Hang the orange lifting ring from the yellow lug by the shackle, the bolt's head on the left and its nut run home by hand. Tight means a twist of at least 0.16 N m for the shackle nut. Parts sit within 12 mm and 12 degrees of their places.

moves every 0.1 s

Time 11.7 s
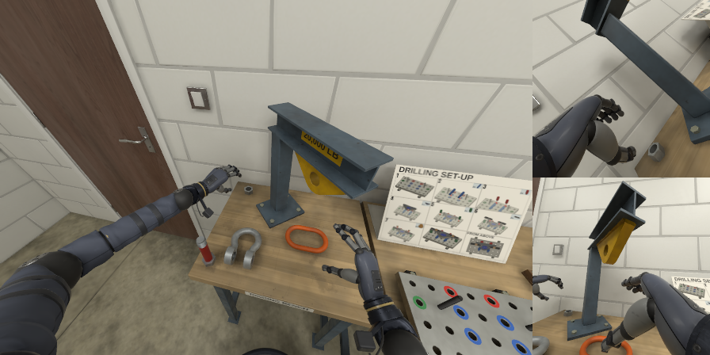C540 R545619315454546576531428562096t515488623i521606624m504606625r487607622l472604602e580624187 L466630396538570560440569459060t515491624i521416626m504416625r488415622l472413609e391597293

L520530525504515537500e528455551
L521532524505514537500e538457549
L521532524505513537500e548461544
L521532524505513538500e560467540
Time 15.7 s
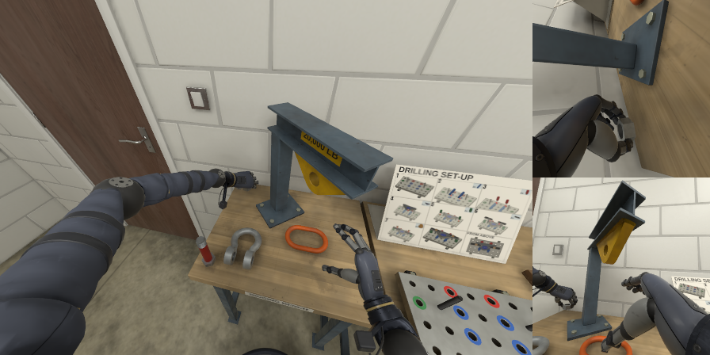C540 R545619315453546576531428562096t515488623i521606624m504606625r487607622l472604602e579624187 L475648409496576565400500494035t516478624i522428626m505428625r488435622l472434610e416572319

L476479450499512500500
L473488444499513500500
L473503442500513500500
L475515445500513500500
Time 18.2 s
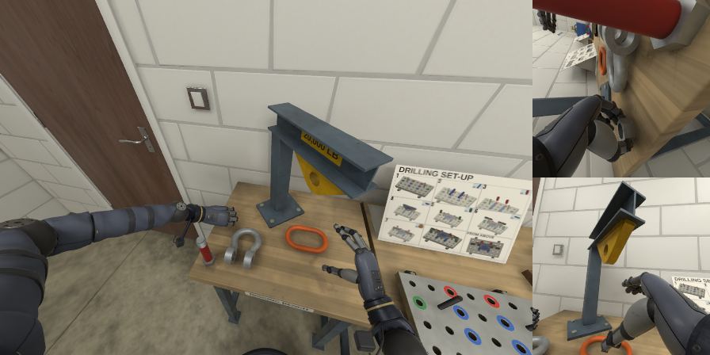C540 R545619315453546576531428562093t515488623i519606624m504587624r487594623l472600605e580624187 L458660371516575564403500525035t516478624i522428626m504428625r488435622l472434610e385580297

Rm502457453r502445450l507437472 L500500500
Ri498500500m502481463r502472451l505457452
Rr501495472
Rl500500481
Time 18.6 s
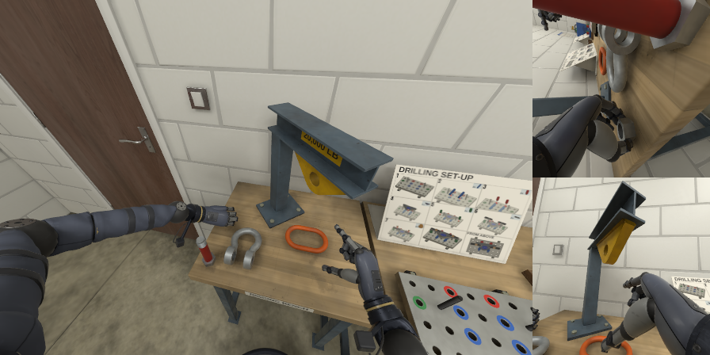C540 R545619315453546576531428562071t515488623i516605624m506544576r490540570l478538565e580624187 L458660371516575564403500525035t516478624i522428626m504428625r488435622l472434610e385580297

Rr500501497
R498503504498498498500t500508501i500492501r500500498l501500498 Lt502480495i499513497m500508498
R496509510494495495500t500512501i500489501 Lt500499500i500501500m500501500
R495514515491493492500t500513501i500488501 Lt500501500i500499500m500499500r500498500l500498500
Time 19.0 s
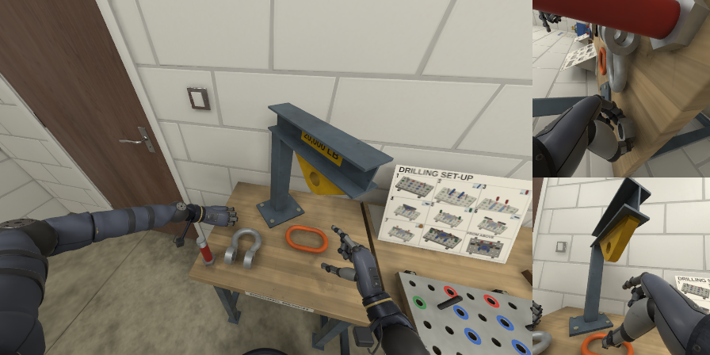C540 R544621317453550572526429566061t515495624i516598625m506543575r490540566l479539560e586624192 L458660371516575564403500525036t516479624i521428626m504428626r488435622l472434610e385580297

R494515516489492491500t500511498i499487492 Lt500502500i500497500m500497500r500497500l500497500
R494515516489492490500t500511491i500486486 Lt500503500i500496500m500496500r500495500l500495500
R494515515490492490500t501514483i501487483 L500500500t499508500i500492500m500492500r500489500l500488500
R493515515490492491500i501490489 Lt499509500m500493500r500486500l501487500
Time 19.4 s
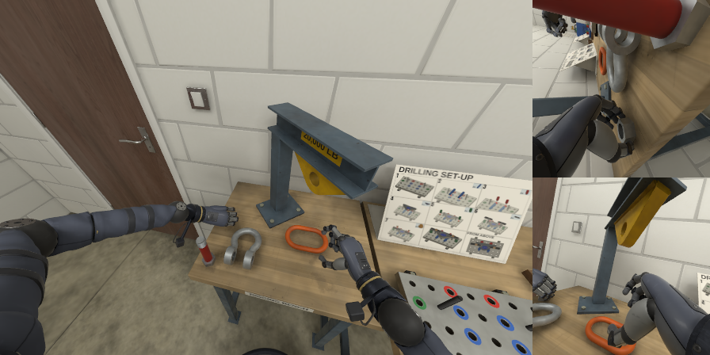C540 R541628323453567558508438578036t516511617i516580612m506543575r490540566l479539560e604621209 L457660371516575564403500524046t516483624i521423626m504423626r488430622l472428610e385580297

R493515516489492491500t501511490i501491496 L500499500t499506500m500496500
R494515516490492490500t499504496i500497499 L500495499t500501500r500494500l500494499
R494515516490492491500t500503499i501497500 L499489497t500499500
R493514515491492491500i500498499 L498483495499499498500
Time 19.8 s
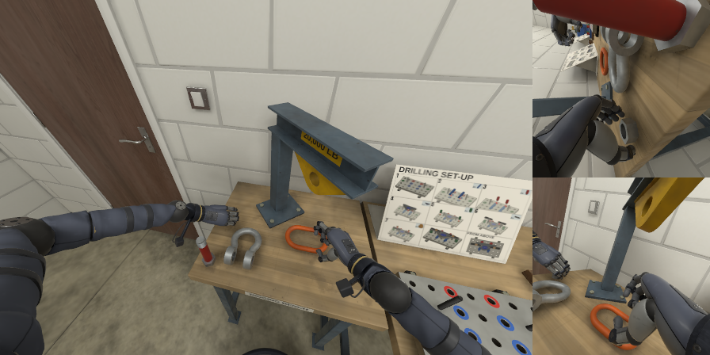C540 R538635330457580541491451587024t516519607i517573608m506543575r490540566l479539560e615616229 L457658370516575564403500525055t515488624i522419626m504419626r488419622l472417609e384578296

R493513514492491491500t500506499i501492498m500500498r500500498l500501498 L496477493499499496500
R493512513493490491500t500502500i500499500m500501500r501500500l500501500 L492473490497497491500
R493511513494490492500t500507498i501494498m500500498r500500498l500501498 L487470487494494483500
R492510512495489492500t501500500i499503501m500500501r500500501l500500501 L481469484491491474500
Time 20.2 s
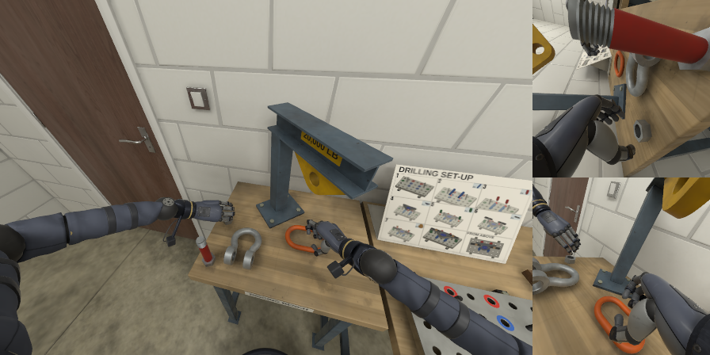C540 R536641335464589527474462589018t516523606i517568607m506544574r490540565l479539559e618610245 L455647366523576561403514519055t515488624i522418626m504419626r488419622l472416609e377576289

R492509512496488492500 L476467482489489467500
R492508511497487492500t500498501 L473469480488488464500
R492508510497487493500 L474473481486487464500
R493507510498487494500i500501500 L475479482483488465500
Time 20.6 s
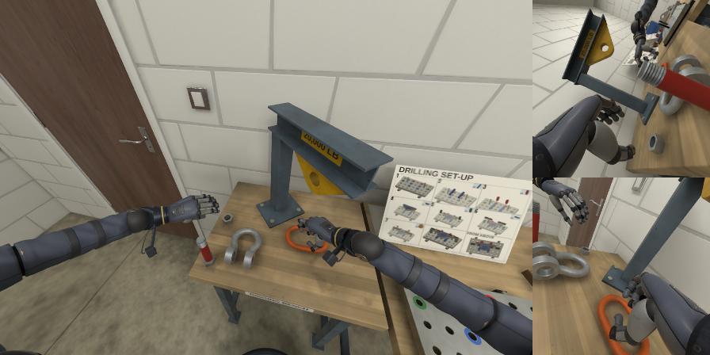C540 R533645340470594516454471584019t517523606i517570608m506543574r490540566l478539560e618605258 L445633358549568554421561496055t515488624i522418626m504419626r488418622l472416609e369579272

R493506510499486494500 L476486483479489467500
R492506510500485494500 L477493484476491468500
R492506510500485494500 L477498483475492468500
R492506509499486493500 L479501483473492469500
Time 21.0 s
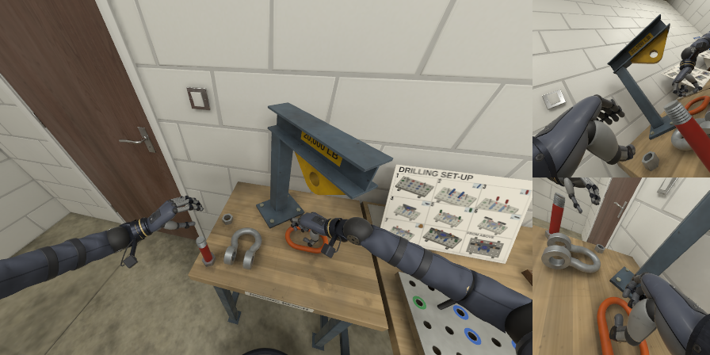C540 R530648344476597509435477572019t517523606i517571607m506543574r490540566l478539560e616600269 L436629350572555541459583462055t515488624i522418626m504419626r488418622l472416609e366578264

R492506509499486493500 L482502482472493471500
R492506509500486494500 L488504481470496473500
R493506509500486494500 L494508480468498476500
R492506509500485494500 L498510479466500479500
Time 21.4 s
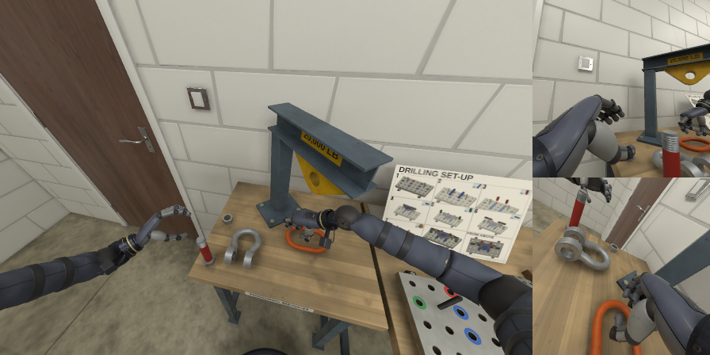C540 R527651347484599504419485557019t517523606i517571607m506543574r490540566l478539560e611598278 L431630341589538526493566426055t515488624i522418626m504419626r488418622l472416609e365576261

R492506509499485494500e484494522 L501511478464502480500
R492506509499486493500 L503513479465503481500
R492506509500486493500 L506515480467503482500
R492507508500486494500 L512521483472502485500
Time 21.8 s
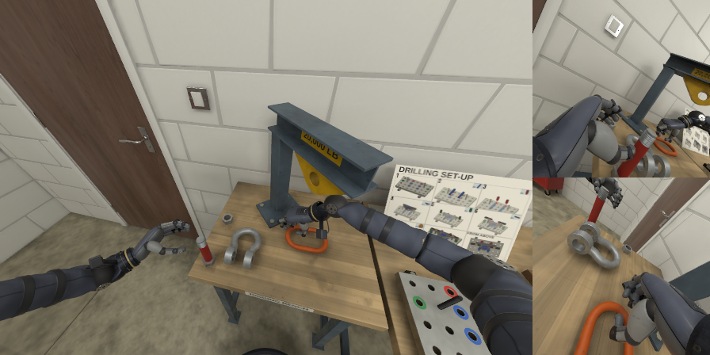C540 R523654351493600501408494538019t517523606i517571607m506543574r490540566l478539560e604596287 L433635332598520508503521402055t515488624i522418626m504419626r488418622l472416609e364574259

R492507509500486494500 L520529487479501489500e506517509
R494505507499489495500 L520527492487501494500
R497502504500494497500 L511513498
hold
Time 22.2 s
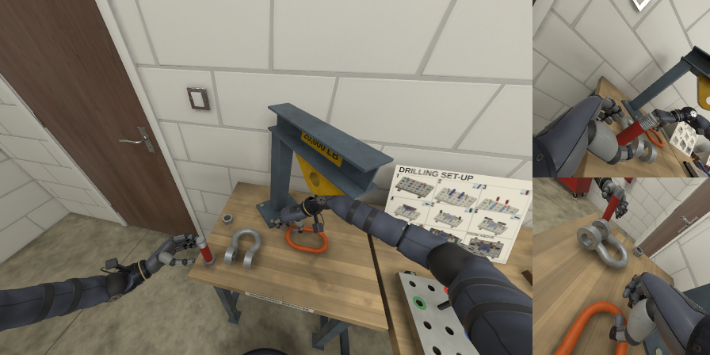C540 R521656354500600500403500523019t517523606i517571607m506543574r490540566l478539560e597596292 L440644328599510503503500400055t515488624i522418626m504419626r488418622l472416609e366580261

R501499499500500500500 L500499499
L500499499500500500500
R500500500 L500500500
hold
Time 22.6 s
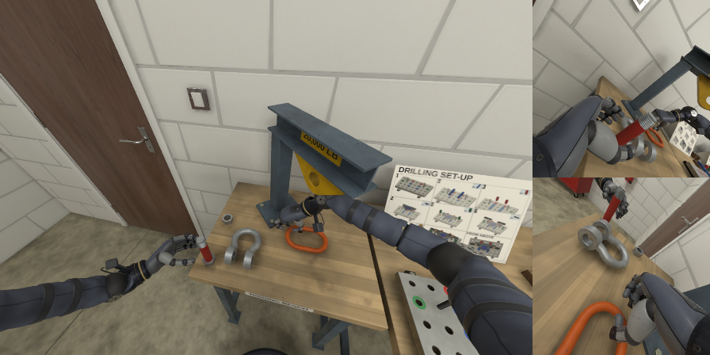C540 R521656354500600500403500523019t517523606i517571607m506543574r490540566l478539560e596596293 L439644328599510503503500400055t515488624i522418626m504419626r488418622l472416609e366580262

hold
hold
R501501500
hold
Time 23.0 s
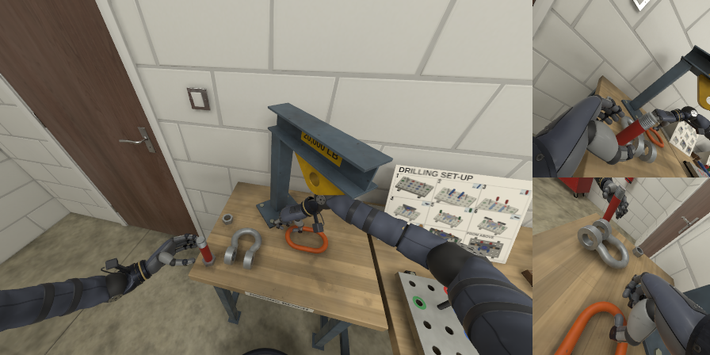C540 R521656354500600500403500523019t517523606i517571607m506543574r490540566l478539560e596596293 L439644328599510503503500400055t515488624i522418626m504419626r488418622l472416609e366580262

hold
hold
R500504500 L508502500
R500509500 L517505500
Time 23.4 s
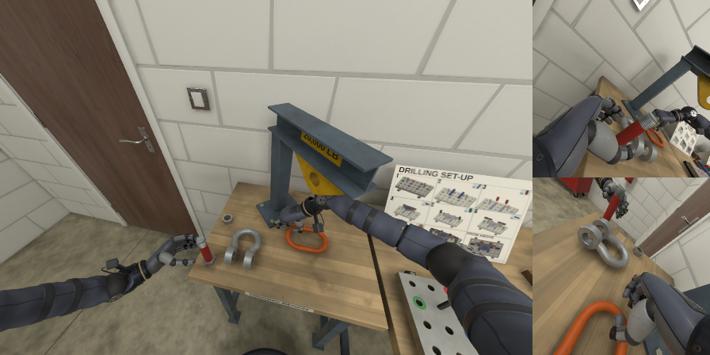C540 R521657354500600500403500523019t517523606i517571607m506543574r490540566l478539560e596596292 L440644328599510503503500400055t515488624i522418626m504419626r488418622l472416609e366581262

R500512499 L521507501
R500512500 L521507501
R500512500 L521506500
R500511500 L520506500
